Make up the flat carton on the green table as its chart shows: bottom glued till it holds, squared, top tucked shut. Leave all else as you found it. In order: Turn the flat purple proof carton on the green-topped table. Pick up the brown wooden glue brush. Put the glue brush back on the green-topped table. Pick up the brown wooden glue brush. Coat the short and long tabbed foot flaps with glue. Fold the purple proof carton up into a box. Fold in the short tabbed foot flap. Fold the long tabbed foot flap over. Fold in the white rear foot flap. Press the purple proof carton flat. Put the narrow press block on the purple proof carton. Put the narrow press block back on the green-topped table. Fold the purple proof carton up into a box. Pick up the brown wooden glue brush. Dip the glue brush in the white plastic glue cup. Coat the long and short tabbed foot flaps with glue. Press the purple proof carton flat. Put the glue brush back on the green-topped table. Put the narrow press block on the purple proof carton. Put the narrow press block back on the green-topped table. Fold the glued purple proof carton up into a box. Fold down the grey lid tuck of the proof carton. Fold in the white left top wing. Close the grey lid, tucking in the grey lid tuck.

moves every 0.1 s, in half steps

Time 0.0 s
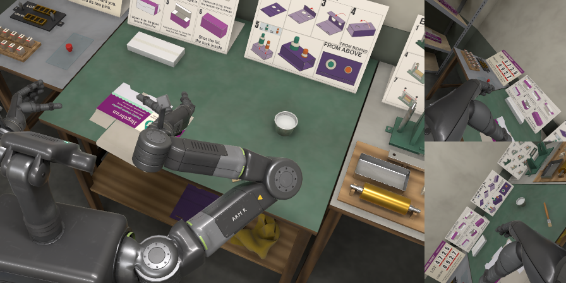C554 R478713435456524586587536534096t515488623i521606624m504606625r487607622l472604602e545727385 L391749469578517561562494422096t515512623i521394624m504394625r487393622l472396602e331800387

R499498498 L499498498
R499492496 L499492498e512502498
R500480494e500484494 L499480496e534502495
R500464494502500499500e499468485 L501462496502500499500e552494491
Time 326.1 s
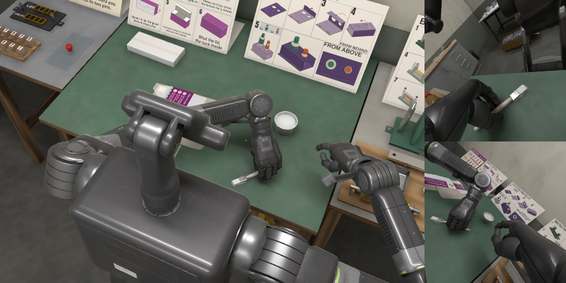C554 R586755410491598518486481597000t532578595i528609622m505540564r490538559l478537554e611725303 L544791430500600500473500596016t515470625i520439625m504440624r487445620l472441609e468742433

Lt500506500i501493501m500491501r500487501l500491500
Lr500489501l500492500
Ll500494500
hold
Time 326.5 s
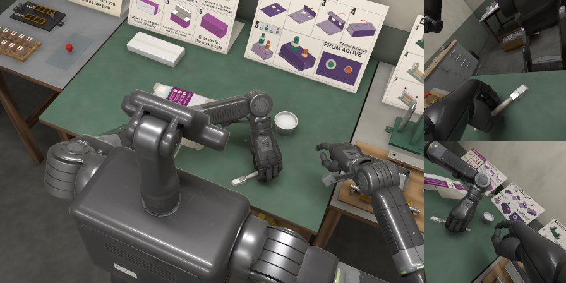C554 R586755410491598518486481597000t532578595i528609622m505540564r490538559l478537554e611725303 L544791430500600500473500596028t515475625i521432626m504432625r487432622l472431610e468742433

Li500499500r500499500
Lt500499500
hold
hold
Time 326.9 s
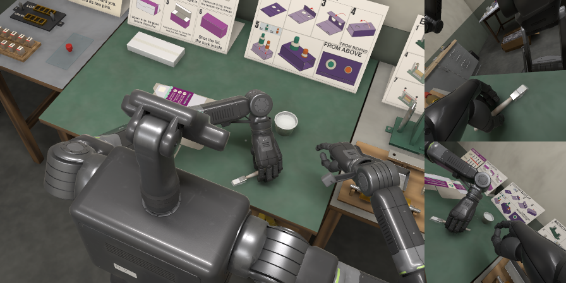C554 R586755410491598518486481597000t532578595i528609622m505540564r490538559l478537554e611725303 L544791430500600500473500596028t515475625i521431626m504432625r487431622l472430610e468742433

hold
hold
L497496499
L496496497
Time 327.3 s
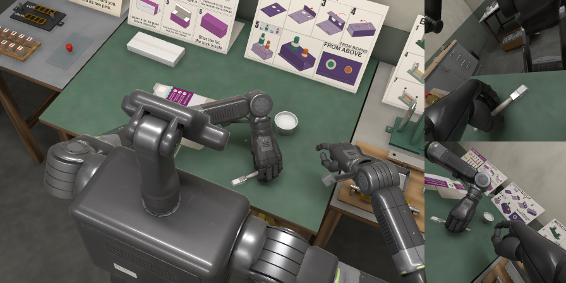C554 R586755410491598518486481597000t532578595i528609622m505540564r490538559l478537554e611725303 L544791430500600500473500596028t515474625i521431626m504432625r487431622l472430610e468742433

hold
hold
hold
L498482501
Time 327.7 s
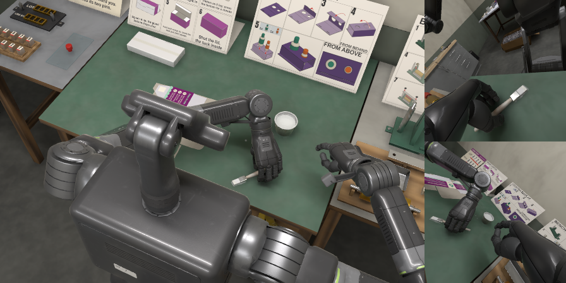C554 R586755410491598518486481597000t532578595i528609622m505540564r490538559l478537554e611725303 L544791430500600500473500596028t515474625i521431626m504432625r487431622l472430610e468742433

L497466499
L497450499500498500500
L491450500497494499500
L478452506494484492500
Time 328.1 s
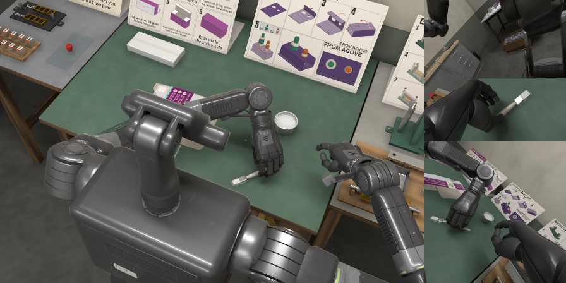C554 R586755410491598518486481597000t532578595i528609622m505540564r490538559l478537554e611725303 L544782430501600499471501596028t515474625i521431626m504432625r487431622l472430610e467740435

L463456511491474485500
L453466513487466482500
L450472512487464482500
L452476511485462483500
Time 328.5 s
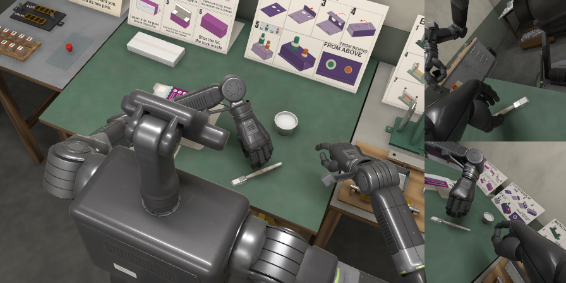C554 R586755410491598518485481597000t532578595i528609622m505540564r490538559l478537554e611725303 L536776432513599493451512587028t515474625i521431626m504432625r487431622l472430610e452746437

L452476511487464482500
L452478511487464482500
L452478511486464480500
L452478511486462480500
